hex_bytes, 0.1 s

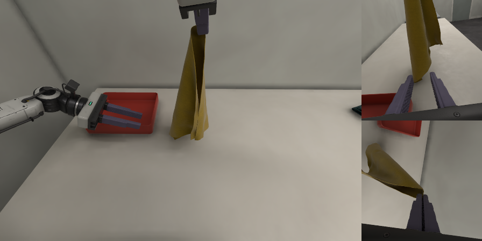R 48 74 364, 20 69 69, 0 -71 71, 2. L -156 364 364, 90 42 8, 9 0 -100, 41. Base. Head 0 45. Camera 1305, 0 71 71, 100 0 0

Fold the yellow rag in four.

800800800800800800FFF800800800800800800AEB800800800800800
